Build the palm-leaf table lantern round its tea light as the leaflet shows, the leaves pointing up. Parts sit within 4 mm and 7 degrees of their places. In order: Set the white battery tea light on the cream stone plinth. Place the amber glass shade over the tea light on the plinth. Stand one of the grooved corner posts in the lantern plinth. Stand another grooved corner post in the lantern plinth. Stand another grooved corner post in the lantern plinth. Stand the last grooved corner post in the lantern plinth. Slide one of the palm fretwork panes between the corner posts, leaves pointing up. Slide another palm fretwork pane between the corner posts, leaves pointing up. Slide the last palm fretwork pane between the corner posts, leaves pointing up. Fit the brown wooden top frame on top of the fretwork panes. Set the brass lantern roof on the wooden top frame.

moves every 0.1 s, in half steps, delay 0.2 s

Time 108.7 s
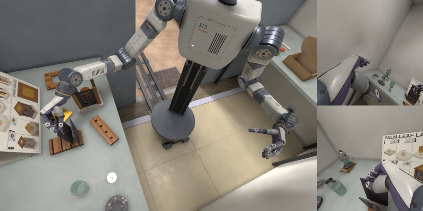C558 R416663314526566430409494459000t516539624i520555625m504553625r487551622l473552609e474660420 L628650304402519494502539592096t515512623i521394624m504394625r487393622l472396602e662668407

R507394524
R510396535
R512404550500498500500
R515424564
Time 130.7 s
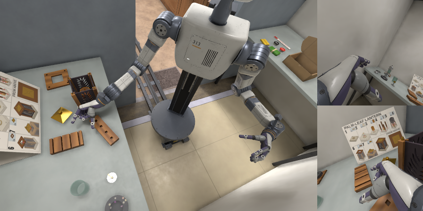C558 R429694333482558420402500522066t515492624i516603625m506543580r490539576l479537573e494692439 L628670304402519494502540592096t515512623i521394624m504394625r487393622l472396602e661689407

Rt500503501i500497501r500501496l501500497
R500488500t500511501i500488501m500500499
R500470503l500500498
R499448501t500512500i500489500
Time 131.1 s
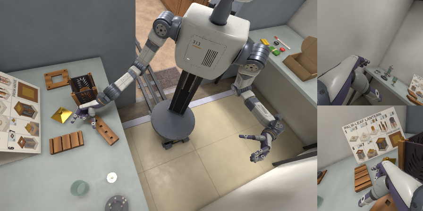C558 R429694333482558420402500522068t515490624i516602625m506544575r490540567l479539561e494692439 L628670304402519494502540592096t515512623i521394624m504394625r487393622l472396602e661689407

R499432501t500511500i500490500e475490486
R497422503500502500500t500512500i500489500e469486483
R496420507t500503500i500499500e468486478
R487422518503504497500t500507500i500496500m500500498r500500499l501500499e466484480
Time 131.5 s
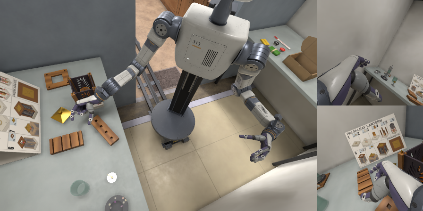C558 R429684333482557420402500522047t515504624i516588626m506544574r490540566l478539560e491691437 L628670304402519494502540592096t515512623i521394624m504394625r487393622l472396602e661689407

R476426532504508496500t500503500m500500499r500500501l501500500e463482483
R463440551504514496500m500500501r500500501e466480494
R454458567506518494500i500499500m500500501e469482505
R447472577510520493500t500505499i500495499m500500499r500500499l500500499e472484514
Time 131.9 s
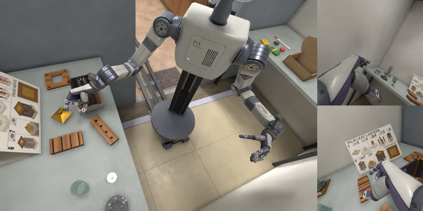C558 R425665339479559422404501527035t515512625i516581626m506544573r490540566l479539559e484687433 L628670304402519494502539592096t515512623i521394624m504394625r487393622l472396602e661688407

R443482584510522493500t499500500i500498500m500500499r500500499l500501500e474484520
R440492584510524493500t500505499i500494499l500500499e480486522
R440498584510524493500t500499500i499502500m500500501r500500501l500500501e481486524
R440502584510524493500e484488524
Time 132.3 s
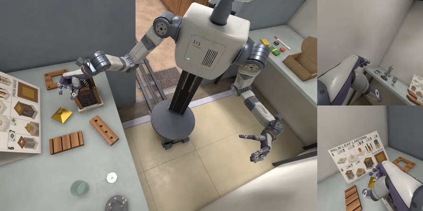C558 R413660356471565430409504542031t515515624i516577625m506544573r490540565l479539559e478684436 L628670304402519494502540592096t515512623i521394624m504394625r487393622l472396602e661688407

R441508586510524493500e486488525
R441514586510524493500e488490525
R441516583510524493500e490490524
R441522583510524493500e493490524
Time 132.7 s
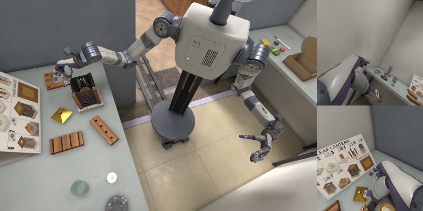C558 R401661375463571440418505557032t515515624i515579625m506544574r490540566l478539560e475681441 L628670304402519494502539592096t515512623i521394624m504394625r487393622l472396602e661688407

R441528580510522493500e494490523
R443534581510522493500e494492523
R444536580509522494500e494492520
R444538577509522494500e494492517
